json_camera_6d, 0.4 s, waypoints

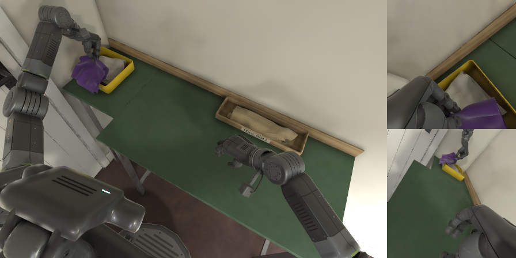R 104 95 728, -17 38 91, -63 -75 19, 29, tips 15 25 125, 24 69 125, 6 68 125, -10 40 66, -22 39 59. L -412 -299 942, -12 64 76, -48 63 -61, 0, tips 15 -35 125, 23 -49 125, 2 -46 125, -10 -43 56, -22 -42 51. Base. Camera 775, 4 -52 -85
{"right": {"position": [0.104, 0.095, 0.728], "rotation": [-0.755, 0.543, -0.368, -0.633, -0.750, 0.193], "gripper": 0.029, "thumb": [0.015, 0.025, 0.125], "index": [0.024, 0.069, 0.125], "middle": [0.006, 0.068, 0.125], "ring": [-0.010, 0.040, 0.066], "little": [-0.022, 0.039, 0.059]}, "left": {"position": [-0.412, -0.299, 0.942], "rotation": [0.870, 0.437, -0.230, -0.478, 0.632, -0.610], "gripper": 0.000, "thumb": [0.015, -0.035, 0.125], "index": [0.023, -0.049, 0.125], "middle": [0.002, -0.046, 0.125], "ring": [-0.010, -0.043, 0.056], "little": [-0.022, -0.042, 0.051]}, "base": [0.000, 0.000, 0.000]}

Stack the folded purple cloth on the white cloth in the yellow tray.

{"right": {"position": [0.104, 0.095, 0.728], "rotation": [-0.755, 0.543, -0.369, -0.633, -0.750, 0.192], "gripper": 0.029, "thumb": [0.015, 0.025, 0.125], "index": [0.024, 0.069, 0.125], "middle": [0.006, 0.069, 0.125], "ring": [-0.010, 0.040, 0.066], "little": [-0.022, 0.039, 0.059]}, "left": {"position": [-0.399, -0.308, 0.973], "rotation": [0.871, 0.436, -0.224, -0.476, 0.642, -0.600], "gripper": 0.000, "thumb": [0.017, -0.056, 0.118], "index": [0.021, -0.040, 0.122], "middle": [0.005, -0.039, 0.121], "ring": [-0.010, -0.043, 0.056], "little": [-0.021, -0.042, 0.051]}, "base": [0.000, 0.000, 0.000]}
